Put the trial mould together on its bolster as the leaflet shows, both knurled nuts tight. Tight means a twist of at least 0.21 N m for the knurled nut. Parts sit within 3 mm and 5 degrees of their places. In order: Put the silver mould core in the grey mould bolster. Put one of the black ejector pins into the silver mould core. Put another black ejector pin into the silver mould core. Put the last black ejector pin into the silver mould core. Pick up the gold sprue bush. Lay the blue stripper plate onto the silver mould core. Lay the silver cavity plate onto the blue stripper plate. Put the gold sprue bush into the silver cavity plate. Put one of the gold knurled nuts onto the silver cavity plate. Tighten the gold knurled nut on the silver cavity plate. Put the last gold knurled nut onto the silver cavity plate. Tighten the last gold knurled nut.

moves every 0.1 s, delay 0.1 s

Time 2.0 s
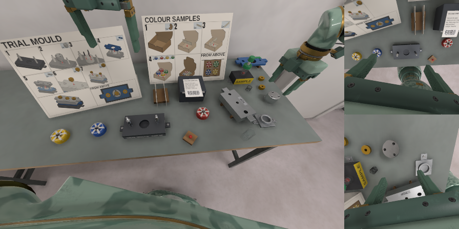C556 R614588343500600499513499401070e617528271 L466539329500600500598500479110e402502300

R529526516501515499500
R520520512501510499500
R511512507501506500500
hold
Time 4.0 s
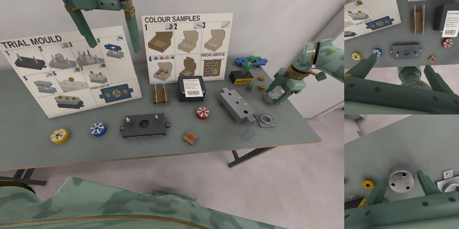C556 R623609348500600500496500400068e609541278 L466539329500600500598500479110e402502300

R500499499500500500460
R500499499500500501490
R500499499500500500490
R499499499500500500490
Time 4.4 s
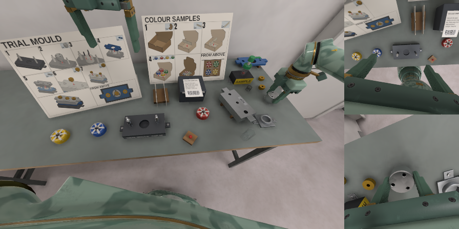C556 R623608348500600500496500400052e609541278 L466539329500600500598500479110e402502300

hold
hold
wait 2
R500484499 L495508500
R500468500 L489518501
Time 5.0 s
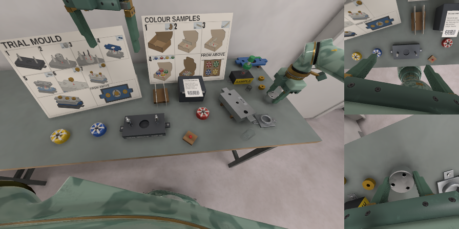C556 R623607348500600500496500400052e609540278 L465541329500600500598500479110e401503300

R499452500 L483525501
R495446498 L481527501
R480460490500498500500 L485523501
R465480481500497500500 L489516501
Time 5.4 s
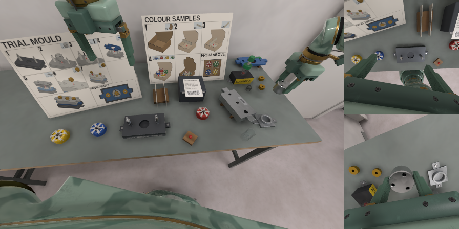C556 R620589347500600500497500400052e613529274 L458552330500600500598500479110e395511299

R465492480500497500500 L494508500
R473494485500498501500
R484496492
hold
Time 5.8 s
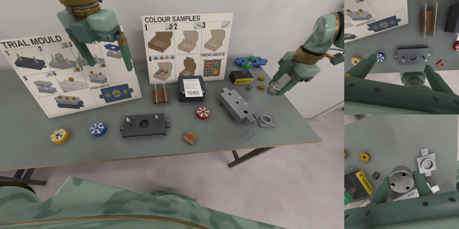C556 R608587341500600500501500400052e619527269 L457554330500600500598500479110e394513298

hold
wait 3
R499496499
L499499498
hold
